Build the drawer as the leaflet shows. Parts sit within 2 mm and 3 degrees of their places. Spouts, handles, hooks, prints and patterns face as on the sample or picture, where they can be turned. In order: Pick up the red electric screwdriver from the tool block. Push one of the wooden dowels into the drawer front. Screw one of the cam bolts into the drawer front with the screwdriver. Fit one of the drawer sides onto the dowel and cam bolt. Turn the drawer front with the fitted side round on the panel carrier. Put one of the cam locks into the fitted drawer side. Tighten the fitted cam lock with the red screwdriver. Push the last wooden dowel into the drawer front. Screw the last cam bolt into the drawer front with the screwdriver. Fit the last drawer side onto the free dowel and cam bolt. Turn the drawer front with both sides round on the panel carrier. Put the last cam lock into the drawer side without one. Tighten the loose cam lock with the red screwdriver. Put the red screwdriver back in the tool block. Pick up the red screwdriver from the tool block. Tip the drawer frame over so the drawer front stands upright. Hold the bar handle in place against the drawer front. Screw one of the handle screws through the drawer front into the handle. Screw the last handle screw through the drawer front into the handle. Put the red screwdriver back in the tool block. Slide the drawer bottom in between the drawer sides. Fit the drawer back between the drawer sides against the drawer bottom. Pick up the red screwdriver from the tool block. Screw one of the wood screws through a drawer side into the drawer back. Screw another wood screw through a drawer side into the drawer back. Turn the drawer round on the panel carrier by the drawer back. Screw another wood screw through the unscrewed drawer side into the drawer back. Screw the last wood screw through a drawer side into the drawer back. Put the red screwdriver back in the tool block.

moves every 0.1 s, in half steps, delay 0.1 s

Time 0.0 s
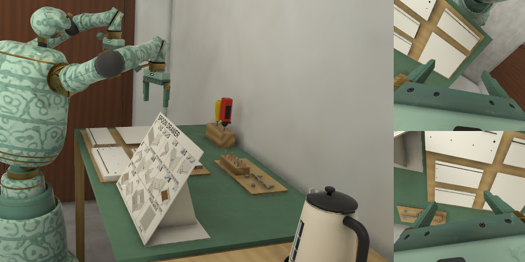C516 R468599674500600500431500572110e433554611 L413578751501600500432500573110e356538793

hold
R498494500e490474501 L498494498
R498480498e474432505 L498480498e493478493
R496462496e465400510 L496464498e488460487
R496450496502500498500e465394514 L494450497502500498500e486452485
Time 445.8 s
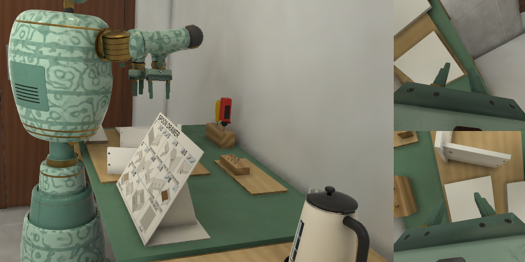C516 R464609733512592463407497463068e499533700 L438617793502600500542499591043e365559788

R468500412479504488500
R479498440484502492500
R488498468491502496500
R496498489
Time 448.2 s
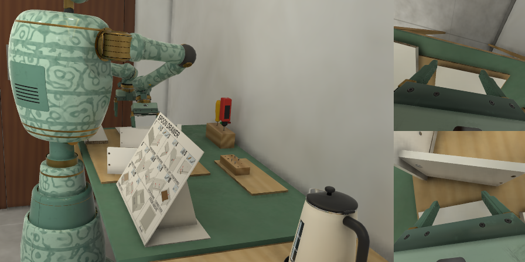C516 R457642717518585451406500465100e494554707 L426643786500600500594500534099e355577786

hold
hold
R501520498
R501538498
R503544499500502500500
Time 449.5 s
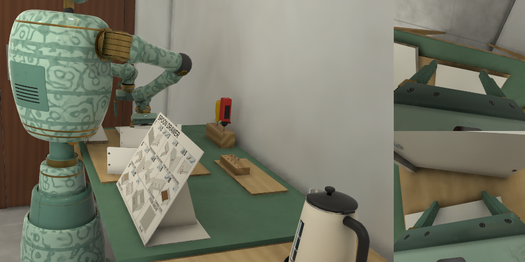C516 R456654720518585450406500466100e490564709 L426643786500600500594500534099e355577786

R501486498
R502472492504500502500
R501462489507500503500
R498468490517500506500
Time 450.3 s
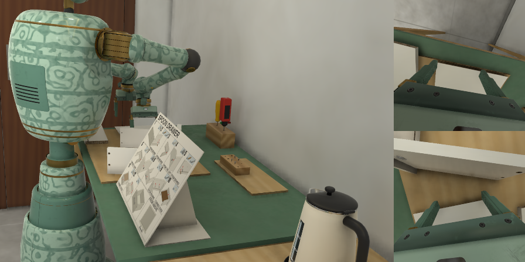C516 R455646717511595469406500466100e499558699 L426643786500600500594500534099e355577786

R486488491533500511500
R488488492528500511500
R492488494524500509500
R494492495519500507500
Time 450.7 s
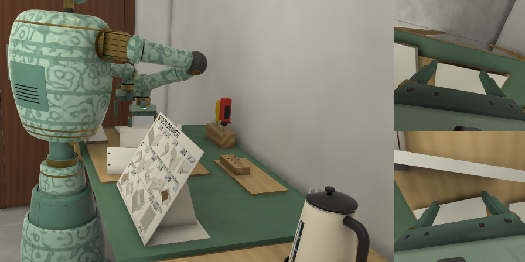C516 R452643715502600494406500466100e506559682 L426643786500600500594500534099e355577786

R495494496513500506500
R496496498507500503500
hold
hold
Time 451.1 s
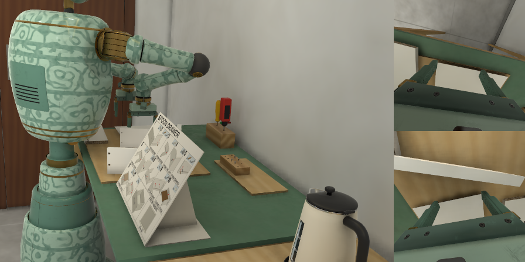C516 R452643715500600500406500466100e507559678 L426643786500600500594500534099e355577786

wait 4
R501502498
hold
hold
hold
R499516502 L498520499
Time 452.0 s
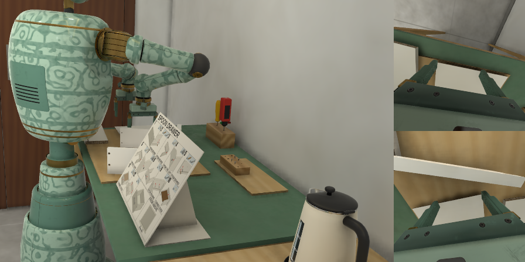C516 R452643715500600500406500466100e507559678 L426643786500600500594500534099e355577786

R497534501 L498542499
R497546503 L501556498501498498500
R497550503 L502556496
R496546505 L503538488
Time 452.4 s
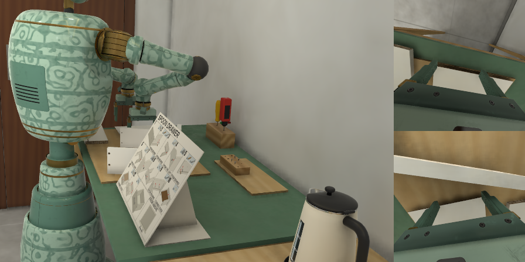C516 R452651716500600500406500466100e505565680 L426653786500600500594500534099e356582783

R494534508 L506516483
R492518512 L507504481
R495504515 L506502483
R494498517 L504500486
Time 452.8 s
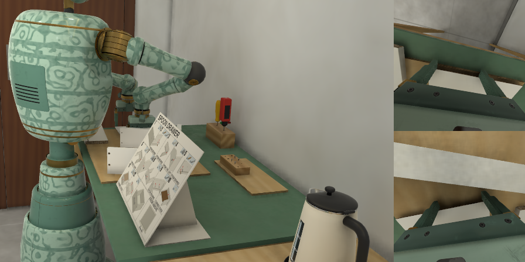C516 R450657717500600500406499466099e504568682 L427656783500600501594499534099e357584781

R494498522
R494498522
hold
hold
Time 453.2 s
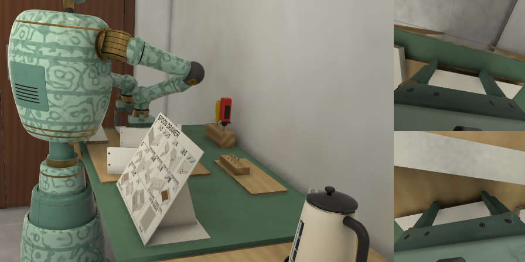C516 R450657718500600498406499466100e503568683 L427656784500600502594499535099e357584781

hold
R496476518 L507480481
R496454518 L507456481
R496434518 L507436479
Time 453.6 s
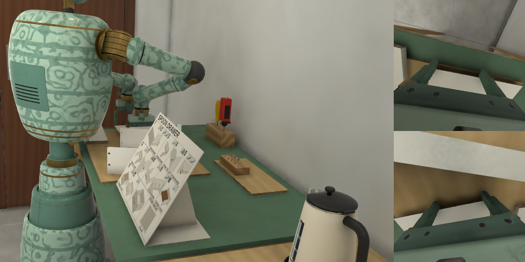C516 R450653718500600498406499466100e504566684 L426652784499600503594500535099e356582783

R495424515 L507428479
R497420516 L508424477
R497420516 L507422479
R497420516 L507422479
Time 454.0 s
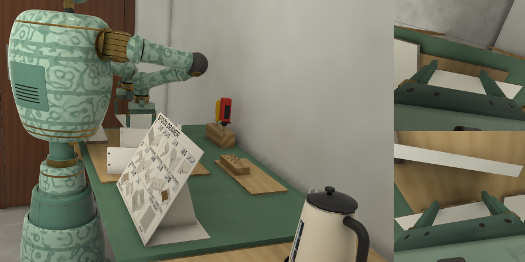C516 R450640718501600498406500466100e506559683 L426639784499600503594500535099e356576786

R497420516 L508424477
R497422516 L508426477
R497426516 L507428479
R497438516 L507440479
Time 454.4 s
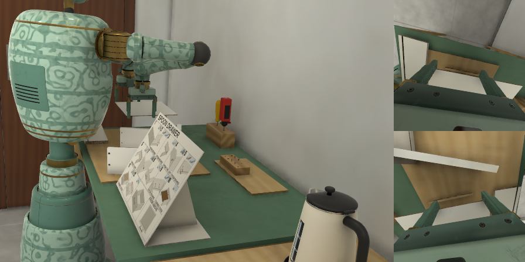C516 R450623718501600498406500465100e508546682 L426622784499600503594500535099e355564791

R498452514 L508454477
R496472514 L506474477
hold
hold
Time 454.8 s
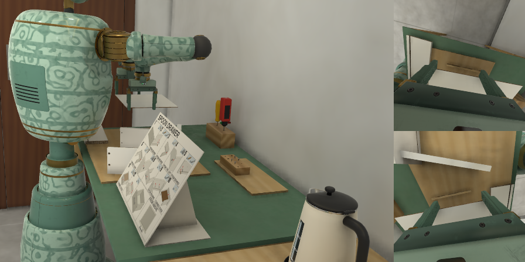C516 R450617718501600498406500465100e508542681 L426616784499600503594500535099e355561792

hold
B498501498
B491502494
B482504487
B472507480
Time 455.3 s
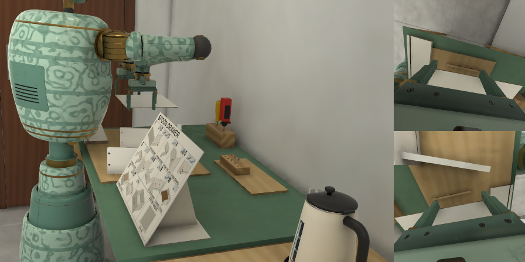C516 R450617717501600497406500466100e507542679 L426616783499600503594500534099e355561791

B463510474
B454513468
B448515463
B442517459
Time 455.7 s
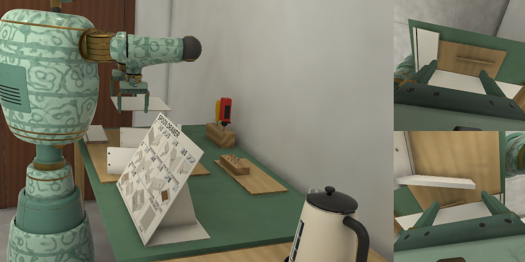C516 R441617700500600497404500473100e495542658 L422616768499600503596500527099e352561781

B439518456
B435519453
B433519452
B433519453
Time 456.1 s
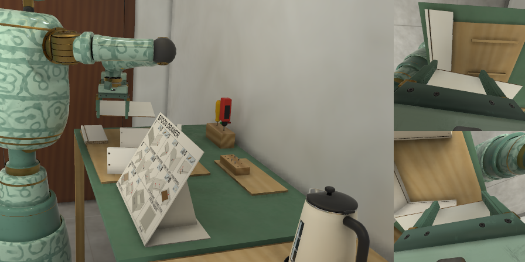C516 R423617673500600497401500486100e471542624 L413616743499600503599500514099e346561765

B435519454
L501498478 B439518457
B444516460
B449514464
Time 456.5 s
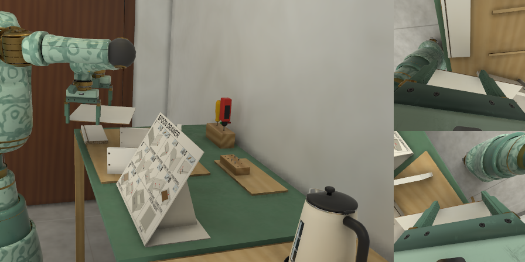C516 R400617647500600498400500499100e441542592 L400616717500600503600500501099e336561749

B456512469
B464510474
B474507481
B483504488
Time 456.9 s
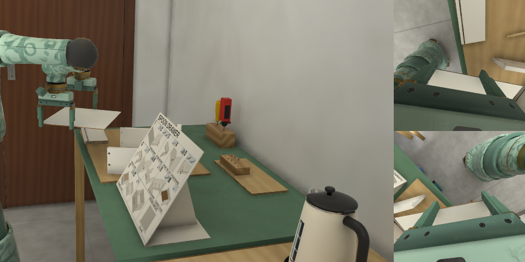C516 R380617629500600498400500510100e415542570 L387616699500600503600500490099e327561737

B492502495
hold
hold
hold
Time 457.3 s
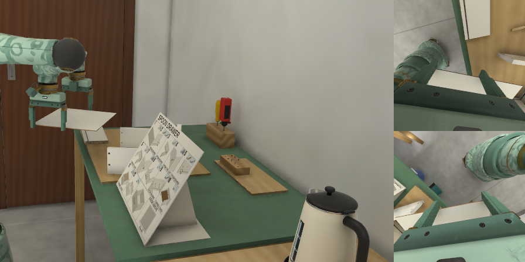C516 R377617627500600498401500511100e412542568 L386616697500600503599500489099e326561736

hold
hold
hold
R505504516e502508500 L497506478e502506500
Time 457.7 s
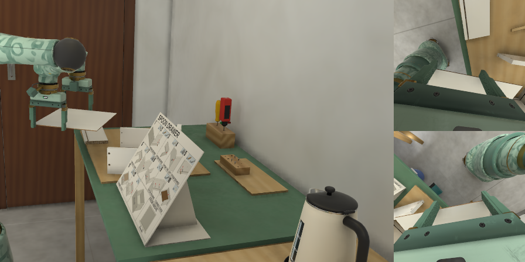C516 R377617627500600498401500511100e412542568 L386616697500600503599500489099e326561736

R505520516e504524502 L497524478e506512504
R505534514e506538504 L497540476e508524508
R505540514e508544504 L497544476e510530508
R503536514e508540504 L497538478e510528510
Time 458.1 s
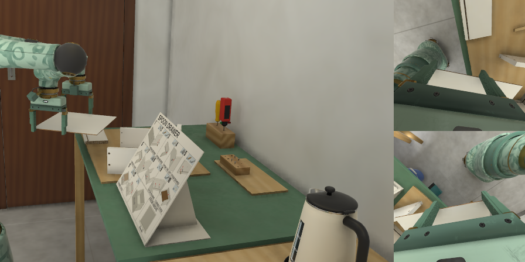C516 R378622627500600497401500511100e413547569 L386621697500600503599500489099e327563737

R503522514e508530504 L497522478e508520510
L495506476e506506506
hold
hold
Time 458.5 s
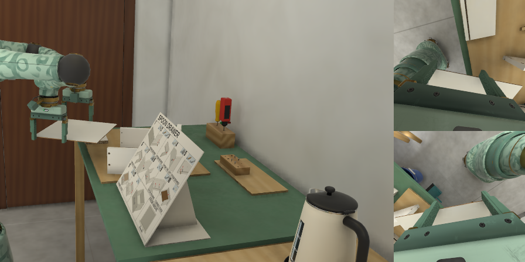C516 R378628627499600497401500511100e415553570 L386627697500600503599500488099e329566739

hold
hold
R499498534506498498500 L484502499492496496500
R496504552506494496500 L473510515492494494500
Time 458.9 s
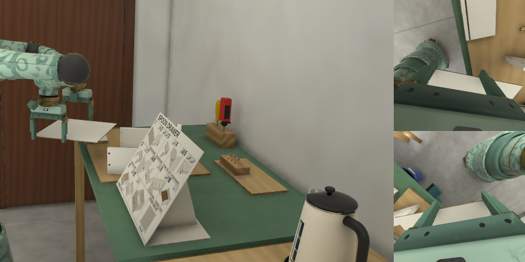C516 R378628627500600498401500511100e415553570 L386627697500600503599500489099e329566739

R500528552506494496500 L479532517490494494500
R508552542506496496500 L492556504490496496500
R515566525 L506568490
R515570517 L509570480
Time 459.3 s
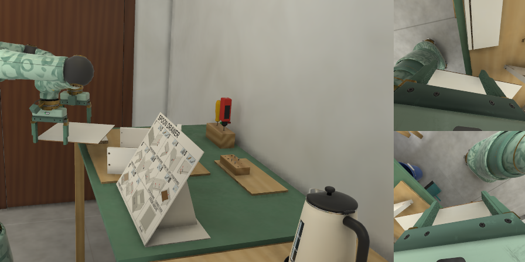C516 R377634634502600497400502507100e416557579 L383634704503600502600497493099e323571744

R511570514 L507572478
R507566514 L503570478
R507552514 L501556478
R505538514 L501542478
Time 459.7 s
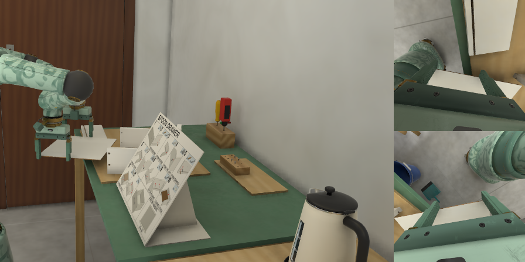C516 R379652634501600497400502507100e414570580 L385651705503600502600497493099e323582739

R505520514 L501522478
R503504514
hold
hold
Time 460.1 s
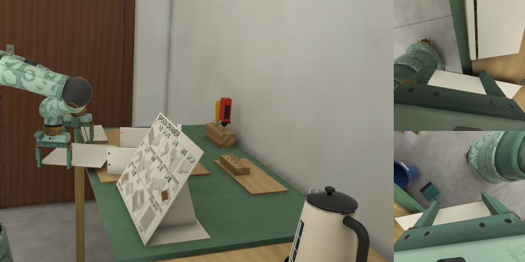C516 R380656634502600497400502507100e414572580 L385655704504600502600497493099e323584738

L497498478
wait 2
R515498513 L507500478
R524502511506498496500 L517502475494498498500
R524500511 L517500475
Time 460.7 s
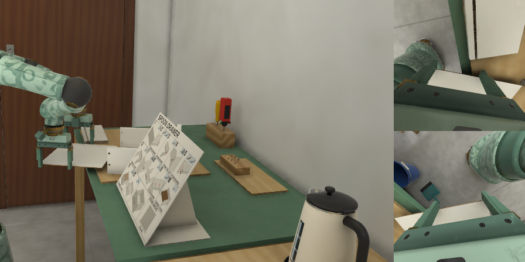C516 R382657634502600497400502507100e414572579 L387656704504600502600496493099e324584737

R517496513 L513498475
R513494516 L509496478
R511494516 L505496478
L505498478
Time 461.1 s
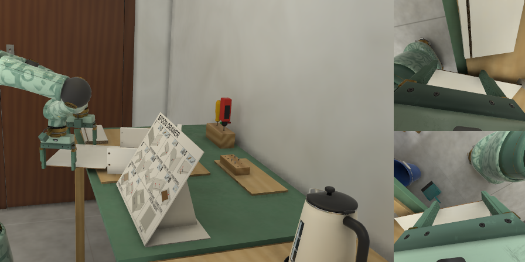C516 R384657634503600497400503506100e414572578 L389656704504600503600496494099e325584736

L503500478
L503502478490502500500
R505496514504502498500 L503504478
R505498514
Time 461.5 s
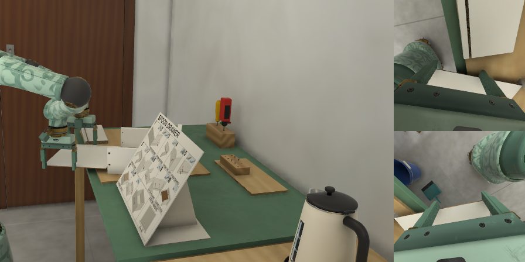C516 R384657634503600497400503506100e414572578 L389657704504600502600496494099e325585735

L501502478
R501496514504500500500 L499504478
R501496516
R505494516 L501500480
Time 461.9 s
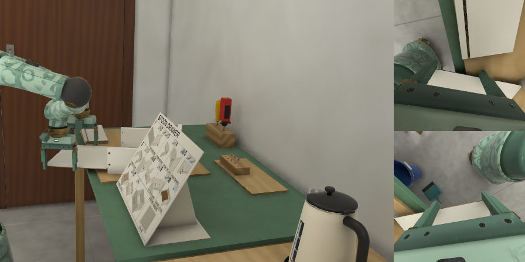C516 R385658634503600496400504507100e414572579 L390657704505600501600495493099e325585735

R509492518506502500500 L505496480
R509490520 L507496482
R511490520508500500500 L503496484
R511492518508498500500 L501496482492498500500
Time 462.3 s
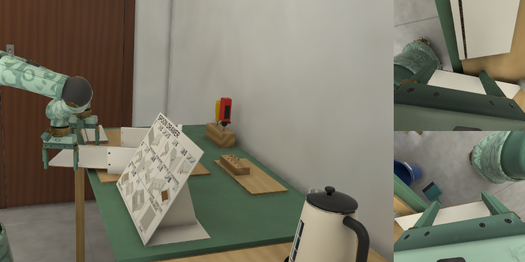C516 R386657635503600496400503507100e414572579 L392657705504600501600496493099e326585734

R513494514506496500500 L501496478492498500500
R516494511 L501498476492496500500
R516494511506496498500 L501498476494496500500
R510496512 L499498476
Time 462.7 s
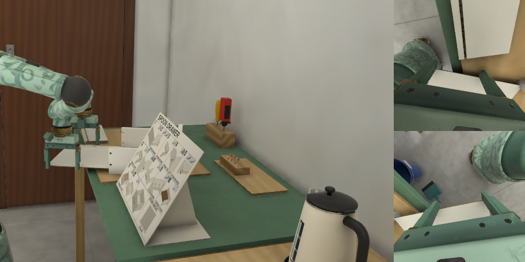C516 R388657634502600496400502505099e414571577 L392657705504600501600496495099e326585734

R506498512508498498500 L497496476494498500500
R507500514 L499498476494498500500
R507500514 L499498478496498500500
R503498514508500498500
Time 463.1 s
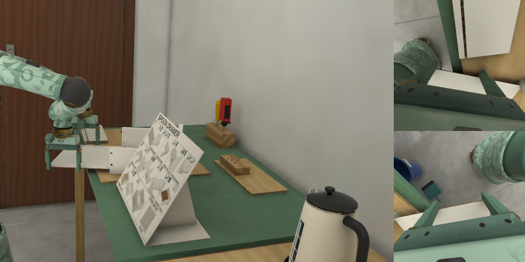C516 R389658634503600497400503504099e414572576 L392657704504600503600496496099e327585734

R503500516
R503502514508500500500 L497496478496500500500
R505502514508498500500 L499496478
R508496512 L501494474492498502500
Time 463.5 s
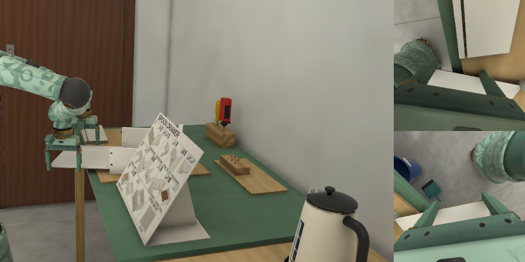C516 R389659634503600499400503504100e414572575 L392657704505600504600495496099e327585733

R512490508502498500500 L505494472490498502500
R518490507502498498500 L509494470490498502500
R520492507504498498500 L511496472492498500500
R524494509506498498500 L519496471
